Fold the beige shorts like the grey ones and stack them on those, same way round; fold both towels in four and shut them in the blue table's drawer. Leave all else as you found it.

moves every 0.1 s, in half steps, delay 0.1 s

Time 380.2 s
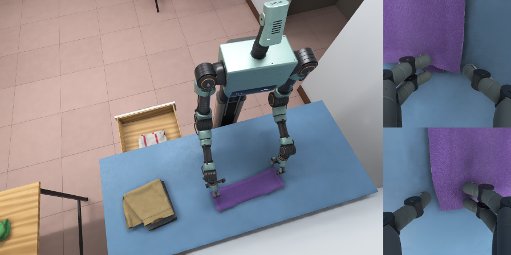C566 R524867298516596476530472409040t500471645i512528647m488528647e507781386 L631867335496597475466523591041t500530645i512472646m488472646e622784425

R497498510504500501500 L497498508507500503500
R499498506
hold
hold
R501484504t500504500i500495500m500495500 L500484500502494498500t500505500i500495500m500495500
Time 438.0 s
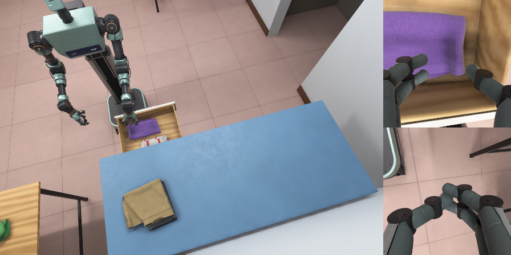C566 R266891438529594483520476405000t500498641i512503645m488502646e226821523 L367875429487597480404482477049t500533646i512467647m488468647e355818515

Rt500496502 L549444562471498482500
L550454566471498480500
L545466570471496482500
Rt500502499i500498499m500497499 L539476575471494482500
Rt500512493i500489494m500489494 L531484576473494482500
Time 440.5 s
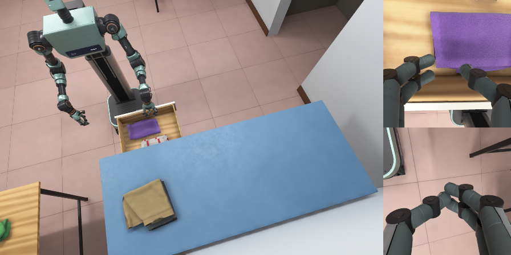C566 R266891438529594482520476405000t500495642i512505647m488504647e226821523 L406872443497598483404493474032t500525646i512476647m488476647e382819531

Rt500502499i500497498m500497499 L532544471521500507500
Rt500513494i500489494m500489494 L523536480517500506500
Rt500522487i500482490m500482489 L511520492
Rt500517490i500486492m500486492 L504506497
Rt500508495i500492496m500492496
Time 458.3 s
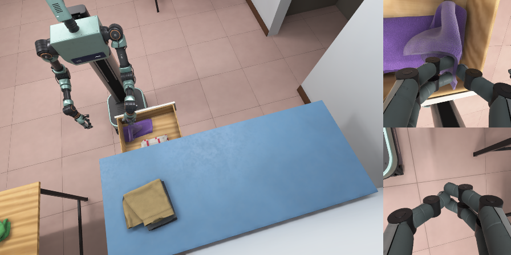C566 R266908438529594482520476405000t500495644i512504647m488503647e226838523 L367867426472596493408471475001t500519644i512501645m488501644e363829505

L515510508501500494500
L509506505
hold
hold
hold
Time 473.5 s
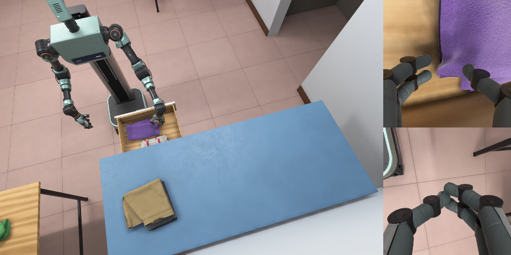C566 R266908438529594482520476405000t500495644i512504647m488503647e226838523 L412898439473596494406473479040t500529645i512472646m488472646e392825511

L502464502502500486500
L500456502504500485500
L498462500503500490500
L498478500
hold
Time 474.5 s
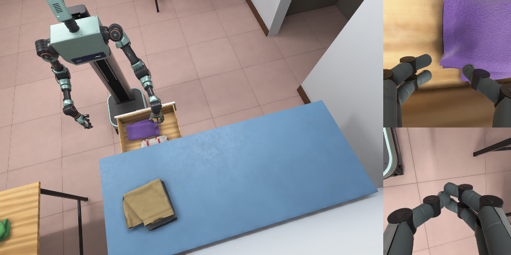C566 R266908438529594482520476405000t500495644i512504647m488503647e226838523 L413890438485599497404485478040t500529645i512472646m488472646e390827513

L494516485500498498500
L494520485500498498500
L494520487500498498500
L494522489500496498500
L495522491
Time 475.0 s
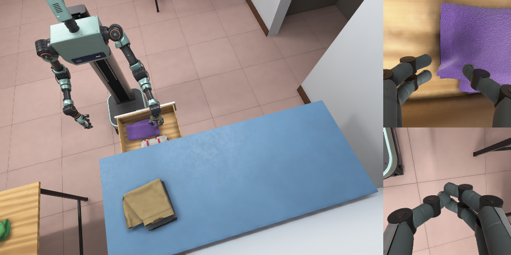C566 R266908438529594482520476405000t500495644i512504647m488503647e226838523 L412895434486599497404486476040t500529645i512472646m488472646e388825509

L495524493500498498500
L497522494499498496500
L497524496
L496524499
L496524501
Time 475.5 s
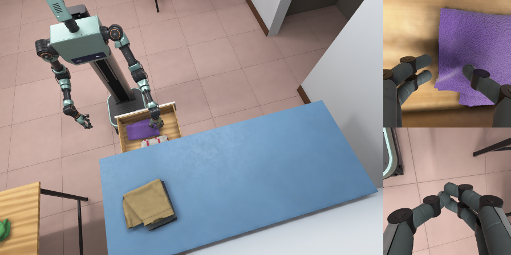C566 R266908438529594482520476405000t500495644i512504647m488503647e226838523 L411901433488599497404488474040t500529645i512472646m488472646e387824505

L498522500
L500518500
L500512500
L500506502
hold
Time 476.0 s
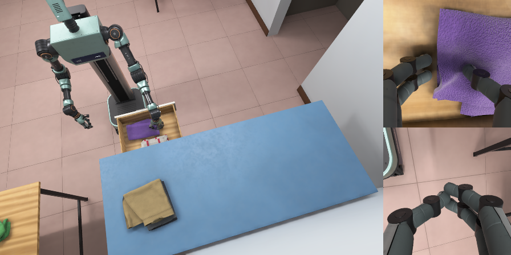C566 R266908438529594482520476405000t500495644i512504647m488503647e226838523 L411906432488599497404488474039t500529645i512473646m488472646e386822503

Lt500500501
hold
Li500499501m500499501
hold
Lt500498500i500500501m500500501
L498506502t500494499i500504500m500504500
L498508502i500505500m500505500
L496508503t500494500i500505500m500505500
L494508503t500495500i500505500m500504500
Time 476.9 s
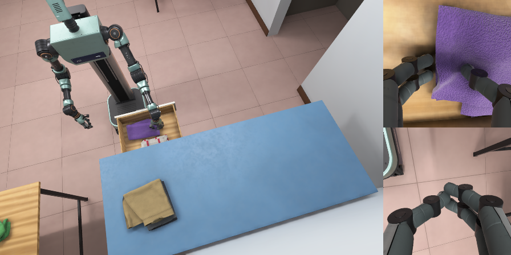C566 R266908438529594482520476405000t500495644i512504647m488503647e226838523 L411906432489599497404488474034t500526645i512475646m488475646e386822502

L494508503t500495500i500504500m500504500
Lt500494499i500504500m500504500
L497508505t500494500i500504501m500504501
L497506505t500499500i500504501m500504501
L497506505t500501500i500505500m500504500
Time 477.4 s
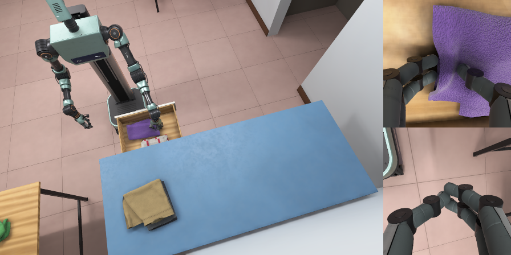C566 R266908438529594482520476405000t500495644i512504647m488503647e226838523 L411906432489599497404488475023t500521646i512481646m488480646e386822502

L497508505i500506500m500505500
Li500506500m500505500
L494506503i500505500m500505500
Li500505500m500505500
L494506503i500506500m500505500
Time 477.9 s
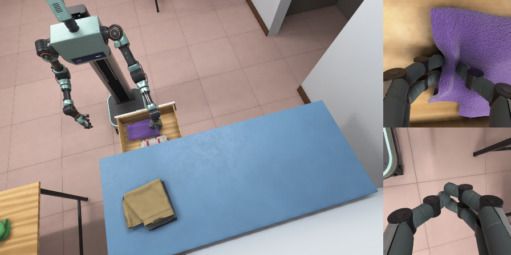C566 R266908438529594482520476405000t500495644i512504647m488503647e226838523 L410906432488599497404488474016t500520645i512488647m488487647e386822502

Lm500505500
L494506503i500506500m500505500
Li500506500m500505500
Li500506500m500505500
Li500506500m500506500
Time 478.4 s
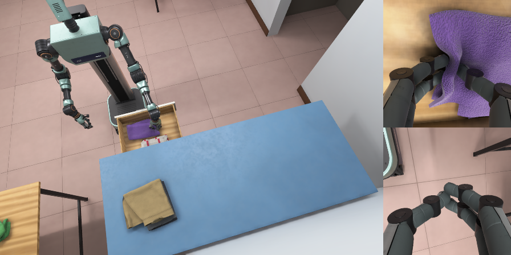C566 R266908438529594482520476405000t500495644i512504647m488503647e226838523 L410906431488599496404488474009t500520645i512495647m488493647e386822502

Li500505499m500506499
L495506505t500492498i500508496m500507497
Lt500481493i500515491m500514492
Lt500472487i500522487m500520488
Lt500473487i500522487m500520488
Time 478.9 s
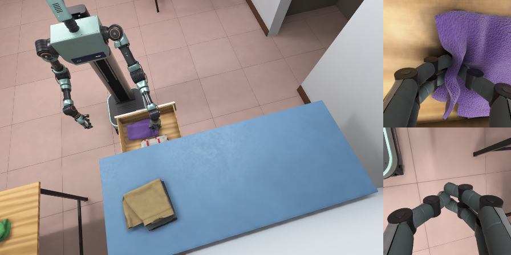C566 R266908438529594482520476405000t500495644i512504647m488503647e226838523 L409906431488599496404488474004t500519644i512498647m488498646e386822502

hold
hold
hold
L499498506
L499492506
L497482505
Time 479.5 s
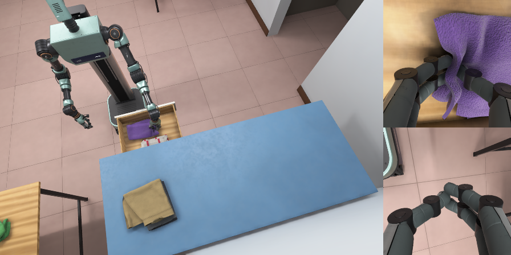C566 R266908438529594482520476405000t500495644i512504647m488503647e226838523 L409906431488599496404488474003t500518644i512498647m488499646e385823502

L495472505
L492466503
L492464503
L490466503
L490466503502500498500
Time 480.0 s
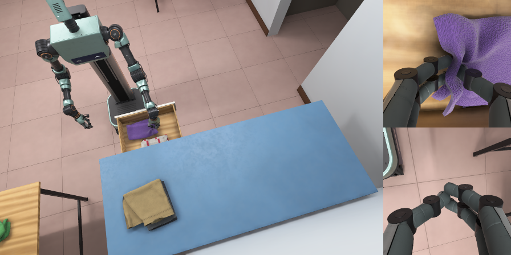C566 R266908438529594482520476405000t500495644i512504647m488503647e226838523 L408899432489599497404488474002t500518644i512498647m488499646e384826507

L488468504
L486470502
L488476502
L492482501
L496490503
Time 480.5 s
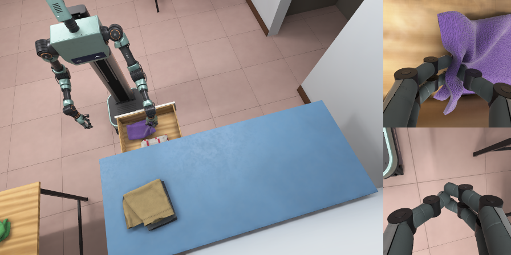C566 R266908438529594482520476405000t500495644i512504647m488503647e226838523 L405893432490599497404489474002t500518644i512498647m488499646e383827508

hold
hold
L492488501
L486476500498500502500
L476464501497500505500
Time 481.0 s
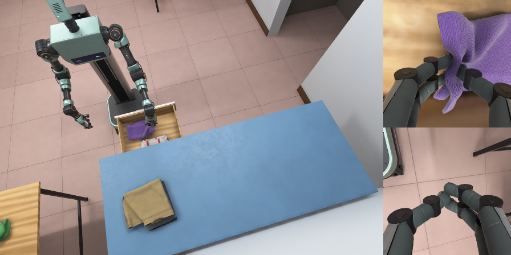C566 R266908438529594482520476405000t500495644i512504647m488503647e226838523 L403889432489599497404489474002t500518644i512498647m488499646e382828509

L470456500495500505500
L464450499495500507500
L461448498495500507500
L457448498495500509500
L457450496495502509500
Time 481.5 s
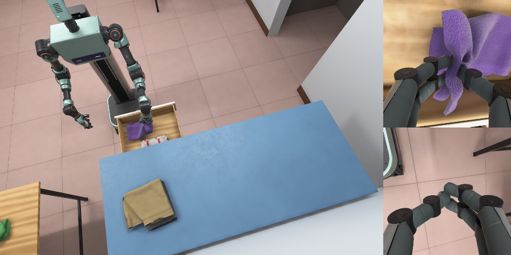C566 R266908438529594482520476405000t500495644i512504647m488503647e226838523 L395879431485599493405483475002t500518644i512498647m488500645e380830511

L457450496495502511500
L457448494494500511500
L455450494494500513500
L455452494494502513500
L452452493494502513500
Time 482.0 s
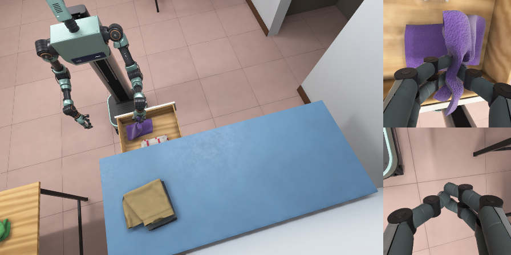C566 R266908438529594482520476405000t500495644i512504647m488503647e226838523 L383865429474596487407472477002t500518644i512498647m488500645e376830510

L452452493494500511500
L450454491494500511500
L452458491494502513500
L448458491494502515500
L444458490496502515500
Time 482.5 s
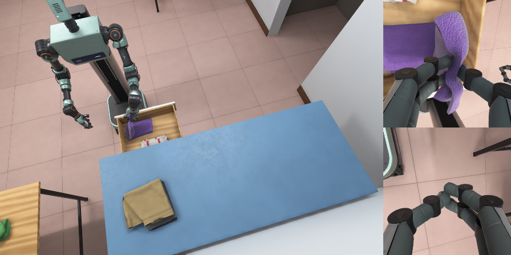C566 R266908438529594482520476405000t500495644i512504647m488503647e226838523 L371855427465592483410462479002t500518644i512499646m488500645e371830508

L435458487496502515500
L431458486496502517500
L429458486496500517500m500517490
L434462487496500517500
L442466488494502517500
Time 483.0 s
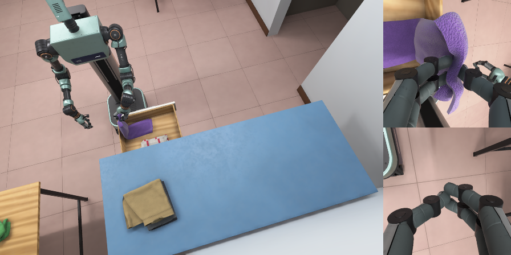C566 R266909438529594483520476405000t500495644i512504647m488503647e226838523 L354844423453586480416450481002t500519644i512499646m488500645e363829504

L454476492494502515500
L473494496498502512500
L490516501503500508500
L505542505506500499500
L513560506507500493500
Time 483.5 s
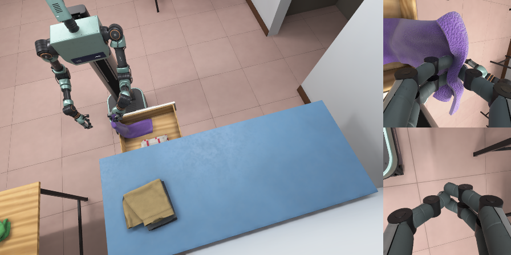C566 R266908438529594483520476405000t500495644i512504647m488503647e226838523 L346843421445581480421441483002t500519644i512499646m488500645e358828502

L526562510508500489500
L536552513508498483500
L545544516509498480500
L547542517509500480500
L549540517507500481500
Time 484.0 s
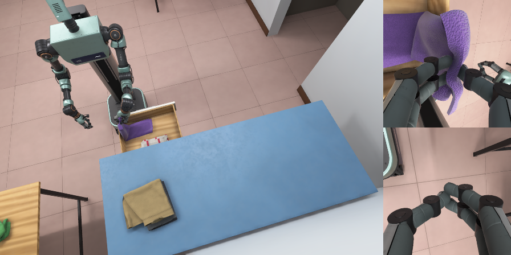C566 R266908438529594482520476405000t500495644i512504647m488503647e226838523 L354858424455588486414453478002t500518644i512499646m488500645e360830505

L549542517507500481500
L547538515507500481500
L540532514506500483500
L532524514504500487500
L524518511503500490500
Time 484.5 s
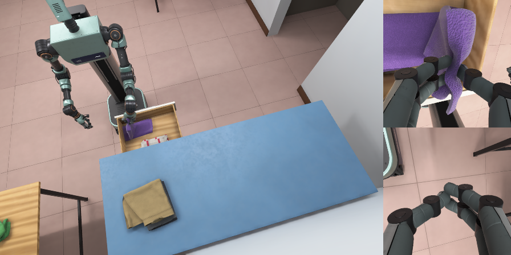C566 R266908438529594483520476405000t500495644i512504647m488503647e226838523 L367868428471595492408470476002t500518644i512498647m488500645e363831507

L515510506
hold
L500498502
hold
hold
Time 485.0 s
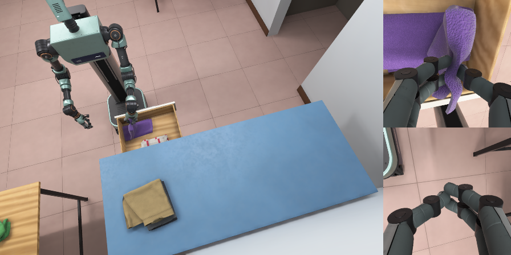C566 R266908438529594483520476405000t500495644i512504647m488503647e226838523 L368870428473596493407472475002t500518644i512498647m488500645e364831508

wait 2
L507502503
L513510506
L520518509502500498500
L524522511
L528526510
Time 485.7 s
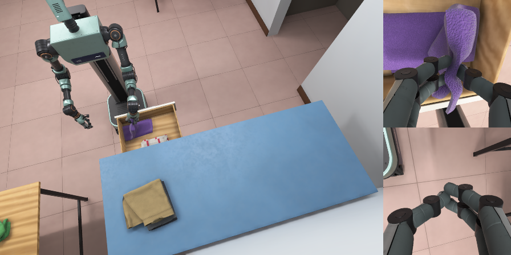C566 R266908438529594482520476405000t500495644i512504647m488503647e226838523 L372873430474596494407473475002t500518644i512498647m488500645e366831509

L532528512
L532530512
L534530511500498498500
L532530512
L530530512
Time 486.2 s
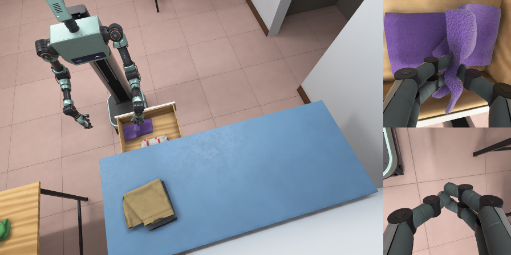C566 R266908438529594482520476405000t500495644i512504647m488503647e226838523 L379880432474596493407474474002t500518644i512498647m488500645e371832511

L530530514
L532528514498500502500
L532528512
L532530512498500502500
L530530510498500502500
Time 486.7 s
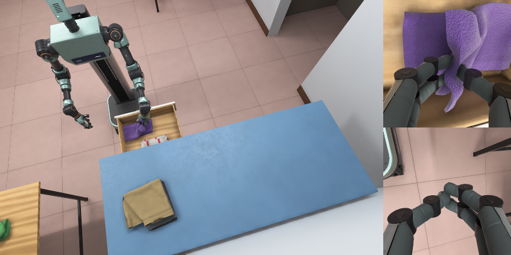C566 R266908438529594482520476405000t500495644i512504647m488503647e226838523 L387889435473596493407472475002t500518644i512498647m488500645e377832514

L530532510499498504500
L525530508499494506500
L523528509497492507500
L519522507497492505500
L515518506499494504500
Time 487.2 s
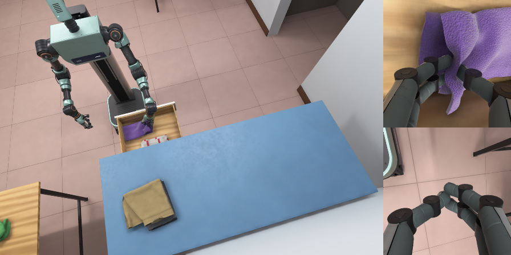C566 R266908438529594482520476405000t500495644i512504647m488503647e226838523 L395897437469595490410467471002t500518644i512498647m488500645e384831516

L507508503
L502502502
L498498502500498500500
hold
hold
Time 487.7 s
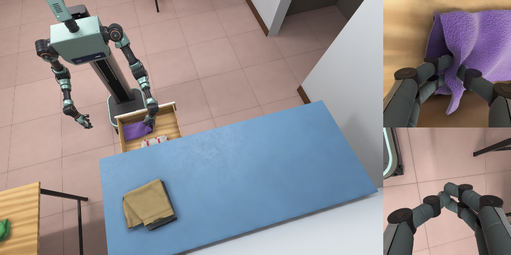C566 R266908438529594482520476405000t500495644i512504647m488503647e226838523 L395899437468594489411466469002t500518644i512498647m488500645e385831516

L504500501498500502500
L506500501499500504500
L510500501499500504500
L508500503499500504500
L508500503499500504500
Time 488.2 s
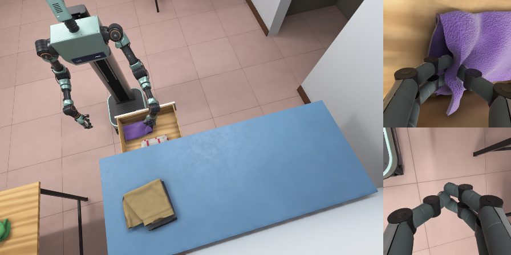C566 R266908438529594482520476405000t500495644i512504647m488503647e226838523 L397899437465593489412464470002t500518644i512499646m488500645e386830516

L508498501499500504500
L508498501499500504500
L508500503499500504500
hold
L502498502
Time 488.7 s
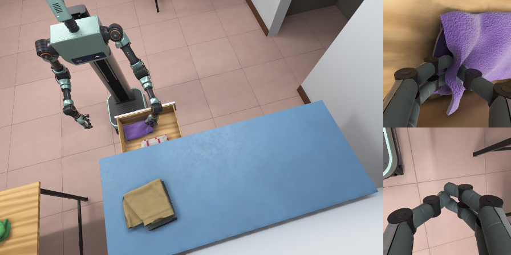C566 R266908438529594482520476405000t500495644i512504647m488503647e226838523 L399899437462592488413460470002t500518644i512499646m488500645e388829515

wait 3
Li500521488
Lt500482493i500510493m500507495
Lt500498499i500490499m500487500
Lt500510501i500477500m500479501
Lt500513501i500476500m500475501
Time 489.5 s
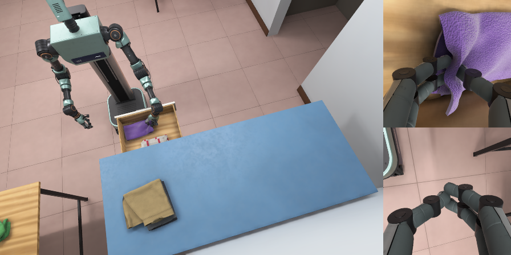C566 R266908438529594482520476405000t500495644i512504647m488503647e226838523 L399899437462592488413460470007t500517644i512493646m488493645e389829515

Lt500512501i500479500m500480501
Lt500505501i500491501m500490501
hold
Lt500499500
L500498502500500498500t500499500i500501500
L502498502499500496500
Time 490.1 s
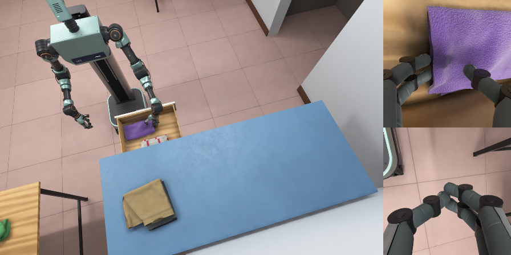C566 R266908438529594482520476405000t500495644i512504647m488503647e226838523 L399899437462592488413460470041t500530646i512471647m488472647e389829515

L507498503501500494500
L509496505503500492500
L511494505503500492500
L511492505503500492500
L513490504503500490500
